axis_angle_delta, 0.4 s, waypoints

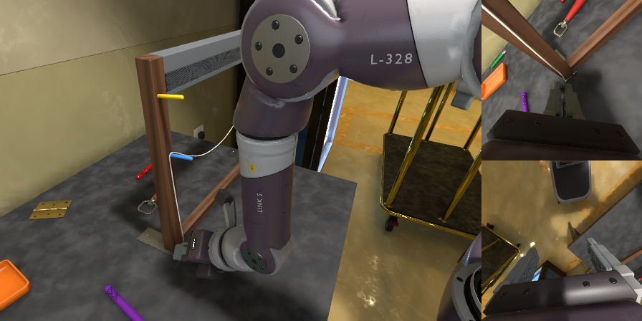R 312 -158 1125, 0 0 -100, 0 100 0, 94. L 448 398 837, 69 37 -63, -11 -80 -59, 10. Camera 76 493 1296, 73 -42 -54, -48 -88 4

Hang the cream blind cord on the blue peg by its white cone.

right position: 0.0 0.0 0.0; rotation: 0.93 -0.08 -0.35 0.1
left position: 0.0 0.0 0.0; gripper: 3.2
